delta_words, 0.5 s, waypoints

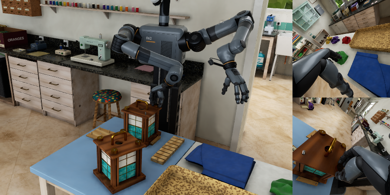R 82 623 1462, 2 100 -2, -75 3 66, 25, tips 17 27 124, 25 68 125, 6 67 125, -13 41 67. L 432 486 1265, 0 100 1, -43 -1 90, 96, tips 17 13 122, 29 -106 123, 6 -107 125, -18 -107 121. Base. Camera 824, 1 37 93, 100 -3 0

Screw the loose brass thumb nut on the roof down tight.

R left 2 up 1 tipnear 1 cw 18 close 22t503531488i499483495m500485494r500500496 L left 1 up 2 tipaway 0t500500500 B500500500
